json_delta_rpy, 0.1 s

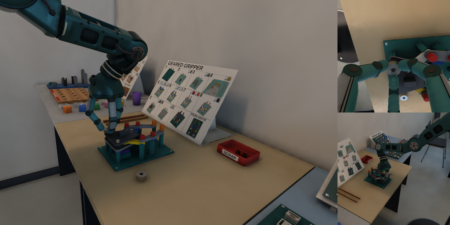R 485 97 86, 0 0 -100, 86 -50 0, 21, tips 0 -19 152, 16 9 152, -17 10 151. Base. Camera 333 -452 318, 53 79 -31, 84 -53 7

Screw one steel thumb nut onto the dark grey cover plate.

{"arm": {"rotation": {"roll": 0.1, "pitch": -0.1, "yaw": -11.4}, "grip": 0.04}}
